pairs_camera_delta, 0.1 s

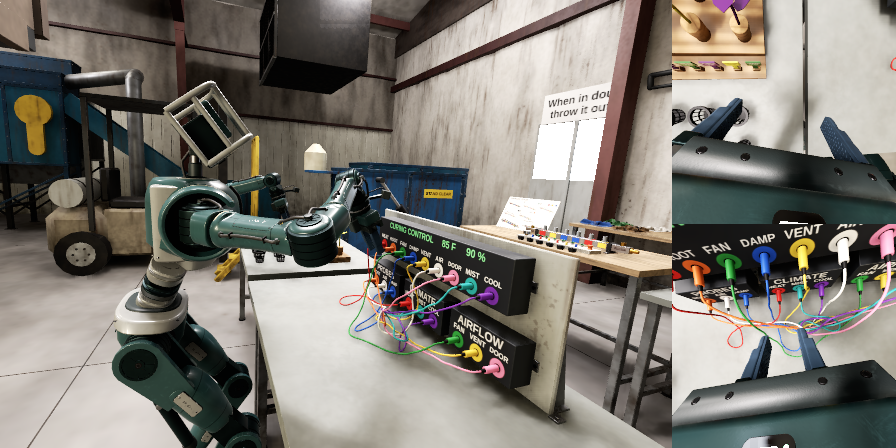R 113 68 938, 38 86 35, 43 17 -89, 38. L -212 0 1465, 32 93 19, 10 17 -98, 110. Base. Camera 469, 5 -99 -16

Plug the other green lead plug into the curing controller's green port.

R: position x=-17 y=+22 z=-56 rotation rx=-1.0 ry=-3.3 rz=+1.2 | L: position x=+0 y=+0 z=+0 | base forward=+0 left=+0 turn_left=+0.0
